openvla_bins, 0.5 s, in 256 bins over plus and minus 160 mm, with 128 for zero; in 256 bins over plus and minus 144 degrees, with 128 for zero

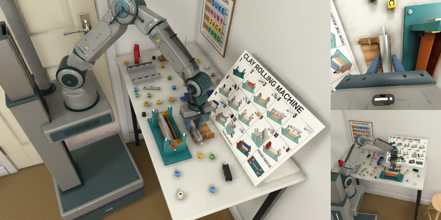R 114 68 1002, 0 70 72, -95 23 -22, 37. Camera 796, 0 -70 -72

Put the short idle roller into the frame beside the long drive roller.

127 118 117 128 128 128 0
